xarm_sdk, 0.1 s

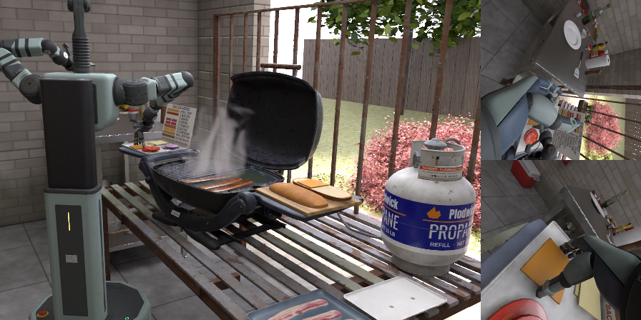R 509 -103 275, 2 1 -100, 75 66 2, 81, tips 13 -10 104, 18 85 105, 4 85 106, -10 83 102. L 466 116 658, 68 -73 1, -48 -43 77, 39, tips 12 -4 104, 13 -74 105, 6 -37 62, -8 -34 55. Base. Camera -1798 -742 772, 97 4 -24, 5 -100 2
right.set_servo_cartesian([509.4, -103.5, 274.6, 178.7, 0.1, 131.6])
right.set_gripper_position(850)
right.move_thumb(12.7, -9.6, 103.5)
right.move_index(18.0, 85.4, 105.3)
right.move_middle(3.6, 85.2, 105.6)
right.move_ring(-10.3, 82.9, 102.0)
left.set_servo_cartesian([466.2, 116.1, 657.8, 89.1, -39.9, 43.5])
left.set_gripper_position(413)
left.move_thumb(12.4, -3.7, 104.5)
left.move_index(12.7, -74.4, 105.1)
left.move_middle(5.5, -36.7, 62.4)
left.move_ring(-8.0, -33.8, 54.9)
base.move(0.0, 0.0, 0.0)

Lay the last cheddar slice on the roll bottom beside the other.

right.set_servo_cartesian([509.4, -103.7, 274.1, 178.8, 0.0, 131.6])
right.set_gripper_position(846)
right.move_thumb(12.7, -5.6, 104.5)
right.move_index(18.0, 83.4, 106.3)
right.move_middle(3.6, 86.2, 105.6)
right.move_ring(-10.3, 80.9, 102.0)
left.set_servo_cartesian([466.4, 116.0, 657.7, 89.1, -39.9, 43.5])
left.move_thumb(12.1, -3.5, 104.9)
left.move_index(12.6, -74.9, 104.7)
left.move_middle(5.5, -36.7, 61.7)
left.move_ring(-8.0, -33.8, 55.0)
base.move(0.0, -0.2, 0.0)
